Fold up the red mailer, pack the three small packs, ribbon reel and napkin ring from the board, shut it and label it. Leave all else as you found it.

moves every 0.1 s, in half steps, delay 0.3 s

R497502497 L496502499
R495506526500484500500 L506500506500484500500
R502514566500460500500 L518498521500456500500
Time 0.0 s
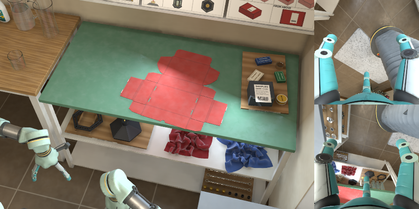C552 R460839389501600500413501549142t500418647i571541647m429541647e501799340 L383854443500600501587500451142t500582647i571459647m429459647e309799457

R510522599500438500500 L528496535500434500500
R515526613500430500500 L532496541501424498500
R515528615500428500500 L535494540501424498500
R513526615502428501500 L536494538501424498500
R514526613502428501500 L536492538500424500500
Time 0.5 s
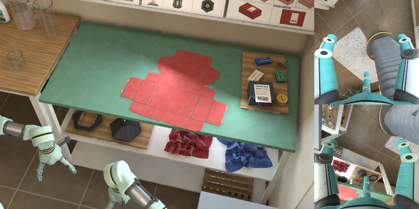C552 R462843404500600500402500519142t500418647i571541647m429541647e498798348 L388854448499600500599501484142t500582647i571459647m429459647e313800458

R514526613503428499500 L533494539500424500500
R509520588503444499500 L533494539501424498500
R502510547503468499500 L533494539501424498500
R497502514 L534494537501424498500
L534494537500424500500
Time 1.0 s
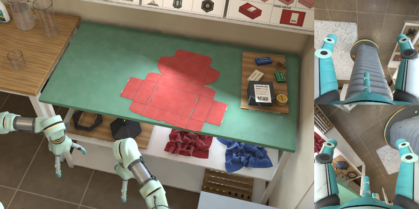C552 R466849430500600499406500465142t500418647i571541647m429541647e489796364 L397852458500600500590500544142t500582647i571459647m429459647e321801458

L536494538500426500500e591514489
L536494538500424500500
L534496537500424500500
L532496537502424501500
L524498528502442501500
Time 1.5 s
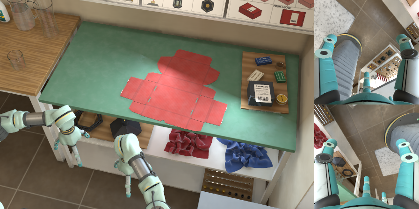C552 R467849431500600501408500460142t500418647i571541647m429541647e488796365 L406850467500600500549501587142t500582647i571459647m429459647e331802457

L512498515501468498500
L501500503501490498500
hold
hold
hold
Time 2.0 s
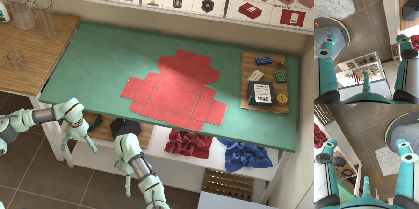C552 R467849432500600501408500460142t500418647i571541647m429541647e488796365 L411849473500600500511500599142t500582647i571459647m429459647e338802456

hold
L495502496
R491502497 L493504495
hold
hold
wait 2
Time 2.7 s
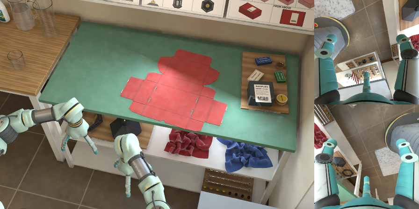C552 R466849431500600500408500460142t500418647i571541647m429541647e488796365 L411849473500600500512500599142t500582647i571459647m429459647e337802456

B502499501
B506496502
B511493503
B516491505
B521488506
B526485508
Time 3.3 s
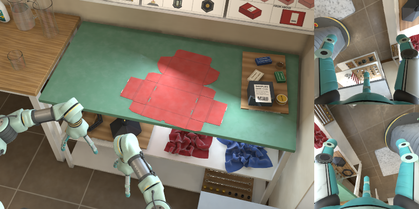C552 R467849432500600501408501460142t500418647i571541647m429541647e491796367 L411849474500600500511500599142t500582647i571459647m429459647e339802457

B530484509
B533483510
B537480511
B542476512
L516504503 B546473513
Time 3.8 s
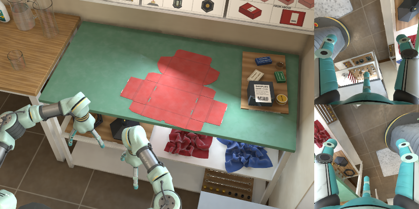C552 R475848442501600501410501457142t500418647i571541647m429541647e503797379 L418849482501600500509500600142t500582647i571459647m429459647e353802465

B548471515
B549471516
L492494497 B551471516
B552471516
B554470516
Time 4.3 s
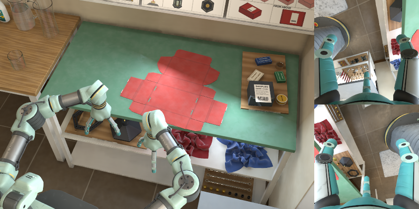C552 R495850463500600500412500453142t500418647i571541647m429541647e524798401 L436850500499600500504500600142t500582647i571459647m429459647e372802478

B554469516
B554469516
B553470516
B553471516
B551471516
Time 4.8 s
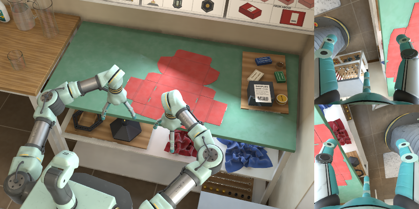C552 R513850488500600500415500448142t500418647i571541647m429541647e547798427 L453850521500600500498500600142t500582647i571459647m429459647e391802496

B549472515
B546474514
B544475513
B541477512
B537479511
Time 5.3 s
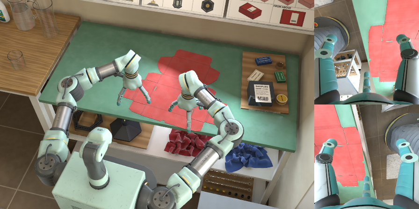C552 R530850513500600500418500443142t500418647i571541647m429541647e567798454 L468850542500600500492500600142t500582647i571459647m429459647e407802513

B533481510
B529483509
B524486508
B520489506
B515491504
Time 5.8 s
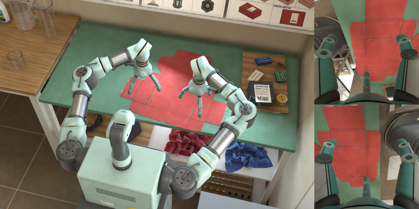C552 R542850531500600500420500440142t500418647i571541647m429541647e581798473 L479850559500600500488500599142t500582647i571459647m429459647e418802526

B510494503
B505497502
hold
hold
hold
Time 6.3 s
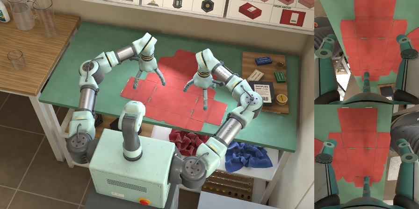C552 R547850540500600500421500438142t500418647i571541647m429541647e586797481 L483850566500600500486500599142t500582647i571459647m429459647e422802531

hold
hold
hold
hold
R497504497 L497504497
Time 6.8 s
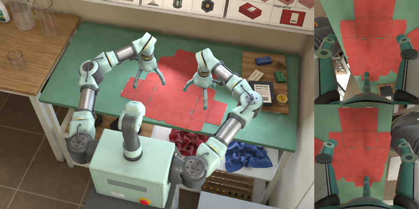C552 R547850540500600500421500438142t500418647i571541647m429541647e586798481 L483850566500600500486500599142t500582647i571459647m429459647e422802531

R489542500 L497542497
R480584503 L497586497
R470616507 L495616496
R470620508 L495622496
R473612505500500500500 L496612494
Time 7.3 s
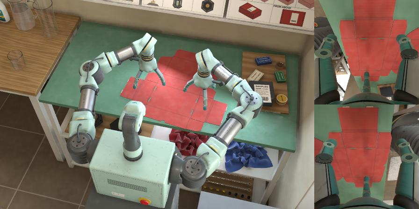C552 R546854540500600501421500439142t500418647i571541647m429541647e585802482 L483854566500600500486500599142t500582647i571459647m429459647e422807532

R478598503 L496598494
R485578499 L498576495
R492556497 L497556497
R499530497 L499530497
R501512498
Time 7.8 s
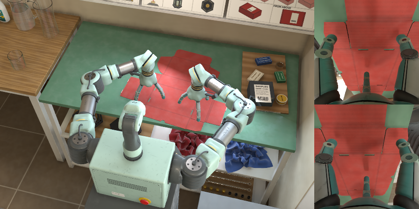C552 R540880542500600500421500438142t500418647i571541647m429541647e582818485 L482880565500600500486500599142t500582647i571459647m429459647e421823531

hold
hold
R501512490500494500500 L498512482500496500500
R503512480500488500500 L495512466500490500500i499500501
R504512472498484499500 L494512451500488500500
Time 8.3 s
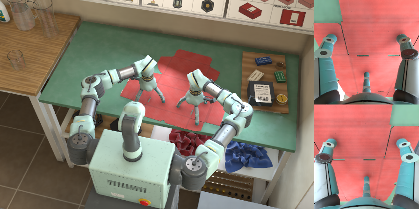C552 R540884542500600500421500439142t500418646i572541646m429541647e581820485 L482884565500600500486500599142t500583646i572459646m429459646e421825530

R506512466500482500500i499498501 L493512447500488500500t500498501i497499501e477528494
R506512464500482500500t500502501 L493510447500488500500t500497501i496498501m502500501
R507512467500484500500t500503501m503501501 L495510447500486500500i495498501m503499501
R506512477500488500500m504501501 L494510449500486500500t500497501i495498501
Rt500504502i499497501m505501502 L496510452500488500500i494498501m504500501
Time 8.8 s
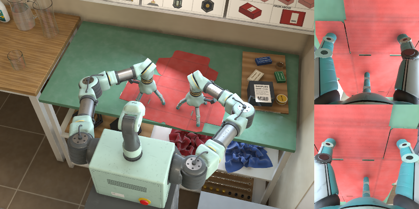C552 R540884538500600500427500431142t500416646i571542646m426541646e584819483 L481884558500600500479500598142t500583646i574460646m427459646e416828530

Rt500504502m505500502 L495512465498492499500i494498502m505500502
Rm505500502
Rt500505502m505499502 Lt500497502i494498502m505499502
Ri497497502m505498502 L499512491
Ri496497502 Lm506499502
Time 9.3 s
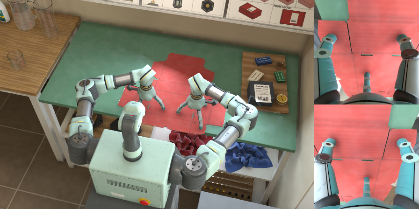C552 R541884535500600500432500427142t500417646i573541646m428542646e586819481 L480884550500600500471500596142t500583646i572460646m427460646e413830529

R502508494 L499510491t500493501i493500501m507501501
R502498494m505497502 L499498491500498500500t500487500i488505500m512505500
R501486498500498500500t500505501i495497502 L499486491502502501500
R497478514500484500500 L494478492508522503500t500488500i489506500m511506500
R493474533500468500500 L490476492514546503500t500493500i490506500m510506500
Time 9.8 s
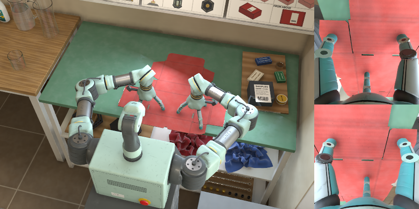C552 R541884535500600500432500427142t500417646i572541646m428542646e586819481 L480884549500600500471500596142t500582647i571460646m428460646e413830529

R487474549500458500500t500498500i501501500m498500500 L486474491518562504500t500494500i490506500m510506500
R488476553500454500500t500496499i503502499m497501499 L487476489520566505500t500495500i490506500m511506500
R488478557500454500500m497501499 L492476487521566505500t500495500i496502500m505503500
R492482559500456500500 L493478485521566507500t500493500i496502500m505503500
R495504556502466501500 L496476482521566507500t500492500
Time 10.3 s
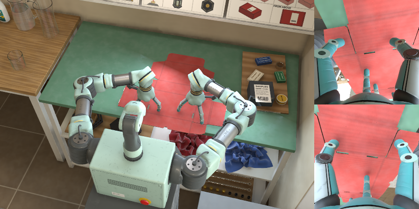C552 R539880542500600500447500415142t500421647i569539648m431540648e581814486 L479880548499600509499491600110t500565647i553469647m446469646e410823530

R497530545502476501500 L499474478519566507500t500496500i489506500m511506500
R499546527 L500476475519566507500t500482499i471517495m528516495e485480499
R498546512501494498500 L503476473519566507500t500498500i501500500m499500500
R500528500 L502476469519566507500
L503474467520566505500t500507500m484491502
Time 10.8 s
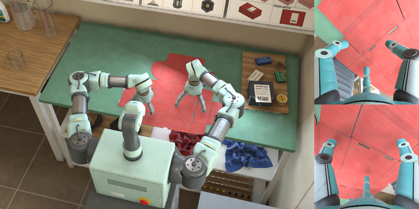C552 R538882554499600500473499404142t500418646i571541647m430541647e571815493 L478875545503597525550477583090t500557647i544474647m456474646e406816530

R501518496m500499500 L504478465520566505500
L505480461519566507500
L504486457519566507500
Ri498498501 L505496455519562507500
Ri498497501 L512528460515550505500
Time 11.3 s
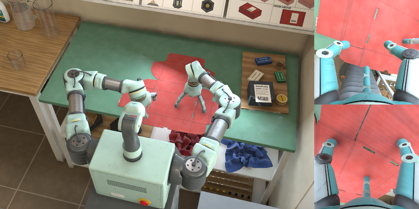C552 R538884555500600500474500403142t500418646i572542646m429542646e570816493 L479870538515592536586470541093t500555647i547473647m453473647e401811530

Rm500498501 L521562469509534503500
L528580486
Rt500501501i498496502 L528572505
R499518496 L523546525
Rm500497501 L517520538
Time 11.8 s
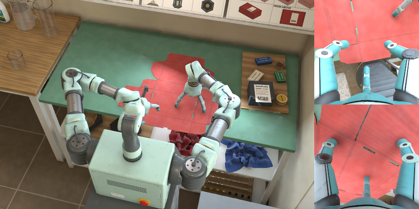C552 R538884555500600500474500403142t500418646i572543646m429542646e570816493 L482875529526588538596471501093t500555647i548473647m453473647e402815530

Ri497495502 L508504530
L503498516
hold
Ri497495502
Rt500501500
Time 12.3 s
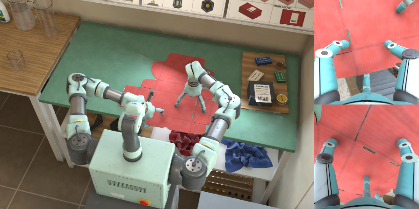C552 R538884555500600501474500403142t500418647i572542646m429542647e570816493 L486884535527589538596471500094t500555647i548473647m451472647e404820529

Ri497494502m500497500 L500492500m503501500
L501470503
L502446505
L504430514m504501500
R501518496500500500500i496494502m501497501 L507428523
L510432537
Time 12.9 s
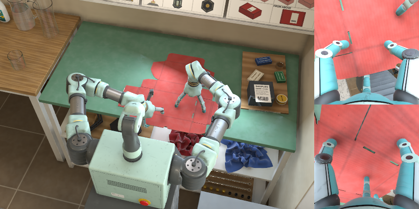C552 R538884555500600500474500403142t500417646i572542646m429541646e570816493 L486881535527588538596471500095t500555647i548473647m451472647e404817530

L515442548
Rt500502501 L517454559m505503500
L520468564m508505500
Rt500503501i497494503m503498502 L520484570m509507500
Rm503499502 L521500569m511508500
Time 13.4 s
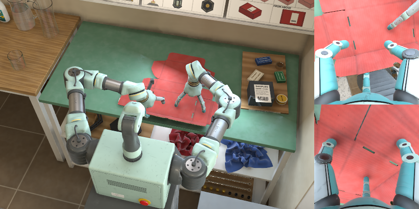C552 R538884556499600500474500404142t500417646i571542646m428540646e570816493 L488867543527588538596471500097t500555647i548473647m448469647e404808530

L516514563m512509500
Rt500504501i497494502m503500501 L516520552
Rm503501501 L510516533m512508500
Rt500504502m504501501 L504508512m512507499
Rm504502501 L496494482m511506499
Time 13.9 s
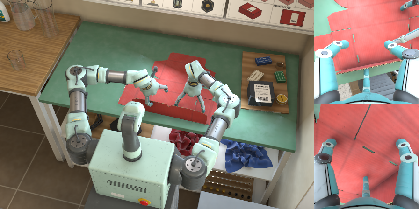C552 R538884556500600500473500404142t500417646i571541647m428539647e569816493 L492866557527589538596471500096t500555647i548473647m449471646e407809531

Rt500504502i498493502 L490482456
Rm504502501 L485482440m506502500
Rm504502501 L483488433m503501501
Rm504503501 L483488435m501500501
Rt500504502 L484480437m499499501
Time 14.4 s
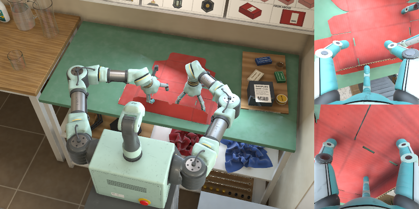C552 R538884556500600500473500404142t500417646i571541647m428539647e569816493 L492865556527589538596471500089t500555647i548473647m458476645e406808530

Rm504503501 L485466446m498498501
Ri497493502 L489456454m496498501
Rt500504501 L493464470m495497500
Lm495498500
Rt500504501m504503501
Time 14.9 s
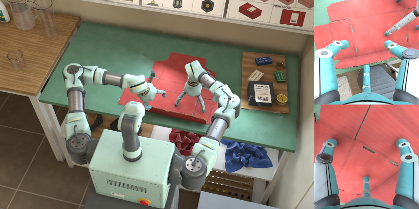C552 R538884556500600500473500404142t500418647i571541647m429540647e570816493 L488859542527588539596471500089t500555647i548473647m458475647e403803530

Ri497493502 Lm498499500
hold
Rm505503500
Rt500504501
L503498499
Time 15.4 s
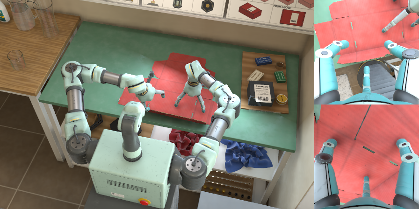C552 R538884556500600500473500404142t500418647i571541646m429541647e570816493 L487856539527588538596471500093t500555647i548473647m453473647e403801529

L504496499
hold
Ri496492502
hold
Rt500505502m504502502
Ri496492503
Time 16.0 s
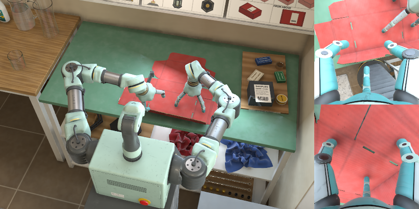C552 R538884556500600500473500404142t500418646i572541646m429541646e569816493 L488856539527588538596471500093t500555647i548473647m453473647e403801530

R501510492 L490492505500496494500t500495500i496502500m504502500
R501496492 L469482517497482480500
R501482492i496492503 L450472529495470466500i496502500
R500472489 L437466535492464461500t500499500i499500500m501500500
R496468486t500501500i498500500m500499500 L436466537491466459500t500491499i489506499m511506499
R493468483t500497499i502505498m497498499 L443470537489466458500t500498500i498501500m502501500
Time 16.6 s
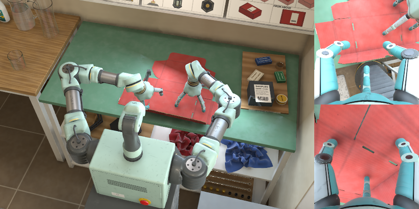C552 R538883555500600500474500404142t500421647i570536648m431543647e570815493 L483854542532586539592461510086t500550647i544474647m456475647e395804528

R479472482t500496499i503507498 L452478540488468456500t500489499i487508498m513508498
R453480482 L460484543486470455500t500503500i503498500m497498500
R430486482i502503499 L466492548486474455500i503498500m497498500
R415492483 L475500548484478454500
R413494482 L480506550482480454500
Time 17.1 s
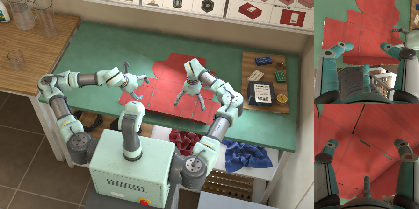C552 R534877552500600500474500403142t500419647i570540647m430541647e571811492 L471847552549576543568436536066t500542646i535480646m465480646e374814518

R413498482 L484508552481482451500
R428508483 L486512552481482451500m499500500
R450524487 L488516553481484451500
R475538491 L494522553480486453500e494550481
R491546495 L499526557479488452500
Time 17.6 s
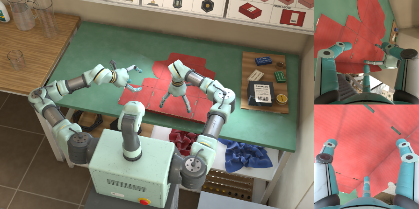C552 R515877549500600500474500403142t500418647i571541647m429541647e562812497 L467848564568560542533423555079t500548646i541476646m459476647e364827510

R498540489 L504530561477492452500
R495524473 L509536565477496450500
R492514455500498500500e516524491 L515544567477498450500
R489514445t500501500e518524490 L521552567477498452500
R490512444498498499500i498501501 L525556555480500459500
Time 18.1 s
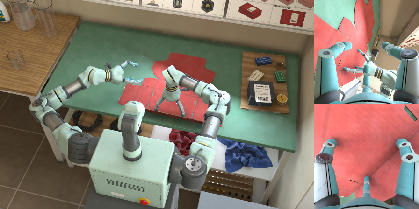C552 R511884547500600501474501403142t500417647i572540646m428540646e561817497 L467855578584538539500429570080t500548646i541476646m459476647e366839507

R491512442498498499500i497501501 L531560532488500475500
R489512441m502503500 L529548514496500488500
R490512439500496500500t500502501i497502501 L521528501
R490512439i496502501
R489512441m502504501
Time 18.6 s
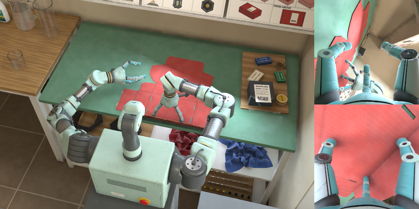C552 R508884536500600500476500403142t500417646i573540646m428539646e565818495 L472867589592519535482442579080t500548646i541476646m459476647e382857508

R492512451t500503501i495502502m502503501
R495512466m503503501
Ri495501502m503504500
L501496498
Ri494501502
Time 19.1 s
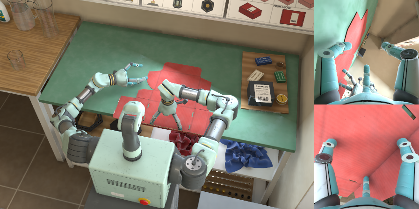C552 R506884526500600501477501403142t500418646i573541646m428540647e568819494 L473869589592519536481441579080t500548646i541476646m459476647e383858508

Rm503504500
hold
Ri493501501
L501494496
Ri493501502m504504501
hold
Ri492500503
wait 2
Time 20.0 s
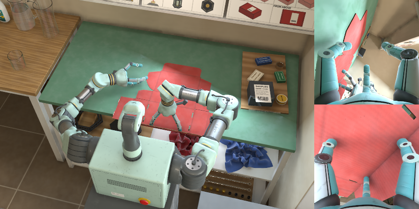C552 R506884526500600501477501403142t500418646i572541646m428541647e568819494 L473868589592519536481441579080t500548646i541476646m459476647e382857508

R499512496507502498500 L502496501
R498510499514504496500t500502501i491500502
R496510499519504494500i491500503m504504500 L501496503
R498510495522502493500t500501501i490499503 L501498503
R498510493522500493500i490498504m503500500
R499510491522500493500i489498504 L501498503
R498510493519500494500t500499500i489497504m502499501 L499498504
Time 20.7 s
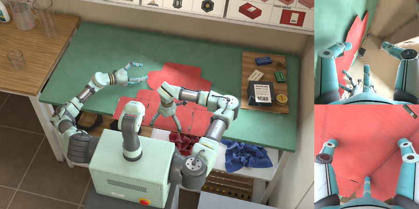C552 R505884527501600508475508403142t500420647i573543645m430544646e568819493 L473868590592519536481441579080t500548646i541476646m459476647e383857508

R498510493517502495500m502498501 L503498503
Ri488497504 L522498503
Rt500499499m501497501 L544498503
R500512500503500499500t500499499i488497504 L558498503
Ri488497505m500497502 L563498501
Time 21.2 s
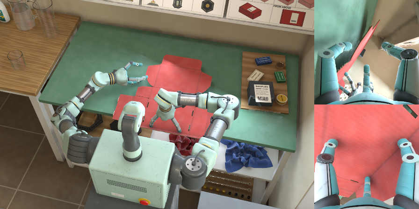C552 R505883526505597522476523406142t500419648i573542646m430543646e569818493 L474868591592519536481441579080t500548646i541476646m459476647e384857509

Ri488497505 L563498501
Ri488496505m500497502 L561496502502500501500
Ri488496504m500497501 L547494498512504502500
Ri488496504 L530492492522510503500
R501514503496502501500m500497500 L513490488530514504500
